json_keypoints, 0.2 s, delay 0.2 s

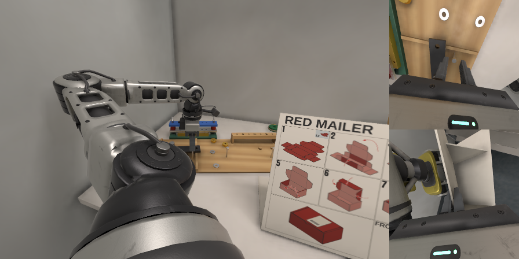R 242 -111 174, -46 35 -81, 87 0 -49, 3. L 191 540 76, 0 0 -100, -29 -96 0, 28. Base. Head 74 29. Camera 66 87 405, 25 84 -48, 96 -28 0
{"right": {"points": [297.3, -152.4, 271.8, 231.7, -110.8, 179.6, 251.4, -110.8, 168.4]}, "left": {"points": [191.5, 540.1, 196.0, 184.1, 517.4, 76.0, 197.9, 563.3, 76.1]}, "base": [0.0, 0.0, 0.000], "head": [1.284, 0.503]}

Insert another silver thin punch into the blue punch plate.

{"right": {"points": [298.0, -152.4, 272.7, 232.9, -110.8, 180.3, 250.2, -110.8, 170.3]}, "left": {"points": [190.2, 540.6, 182.4, 182.9, 517.9, 62.4, 196.8, 563.7, 62.4]}}
